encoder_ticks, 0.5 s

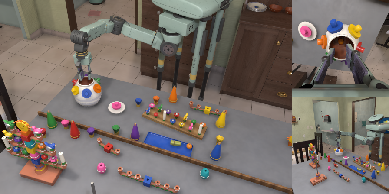R joints 65 106 -80 81 -75 102 -11, 743 -219 186, 0 0 -100, 50 -86 0, 33. Torso joints 608. Base. Camera 1468 773 1085, -60 -45 -66, -63 78 3
2793,3250,1136,2973,1189,3207,1918,33,608,0,0,2048

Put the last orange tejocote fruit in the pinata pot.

2721,3289,1157,3090,1253,3209,2114,44,608,0,0,2048
